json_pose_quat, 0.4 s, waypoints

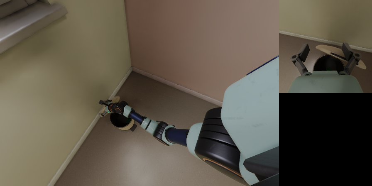R 416 -361 606, 72 -38 -58, -46 -89 0, 96. Base. Camera 184 -60 1344, -12 -42 -90, -96 27 0
{"arm": {"position": [0.416, -0.361, 0.606], "rotation": [0.110, 0.863, -0.210, 0.446], "gripper": 0.096}, "base": [0.000, 0.000, 0.000]}

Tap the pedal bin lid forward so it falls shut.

{"arm": {"position": [0.362, -0.296, 0.605], "rotation": [0.109, 0.862, -0.212, 0.448]}, "base": [0.000, 0.000, -0.001]}
